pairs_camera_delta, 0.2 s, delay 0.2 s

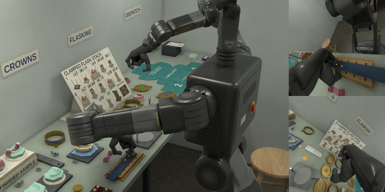R -26 -111 1724, 0 90 43, -86 -22 46, 28, tips 16 17 107, 16 77 108, 6 43 74, -10 40 66, -21 39 60. L -84 239 1582, 4 90 44, -97 15 -20, 5, tips 17 -32 107, 18 -61 108, 6 -43 74, -10 -41 66, -21 -39 60. Base. Camera 944, 0 -90 -43

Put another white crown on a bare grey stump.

R: position x=-1 y=+0 z=+0 thumb thumb_x=+0 thumb_y=+0 thumb_z=+0 index index_x=+0 index_y=+1 index_z=+0 middle middle_x=+0 middle_y=+0 middle_z=+0 ring ring_x=+0 ring_y=+0 ring_z=-1 little little_x=+0 little_y=+0 little_z=+0 | L: position x=+7 y=+8 z=-1 rotation rx=-0.1 ry=+0.7 rz=-0.1 grip=-1 thumb thumb_x=+0 thumb_y=+0 thumb_z=+0 index index_x=+0 index_y=+0 index_z=+0 middle middle_x=+0 middle_y=+0 middle_z=+0 ring ring_x=+0 ring_y=+0 ring_z=+0 little little_x=+0 little_y=+0 little_z=+0 | base forward=+0 left=+0 turn_left=+0.0
